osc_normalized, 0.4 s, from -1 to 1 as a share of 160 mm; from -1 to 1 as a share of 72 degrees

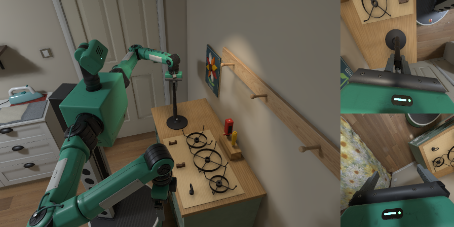R 477 -483 473, 0 -1 -100, 0 100 -1, 110. L 380 444 338, -1 1 -100, -100 -2 1, 18. Base. Camera 603 -915 1195, -15 77 -62, 99 15 -6

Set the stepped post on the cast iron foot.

[0.000, 0.000, 0.000, 0.000, 0.000, 0.000, -1.00, 0.014, 0.208, -0.080, 0.004, -0.001, 0.357, 0.86, 0.000, 0.000, 0.000]
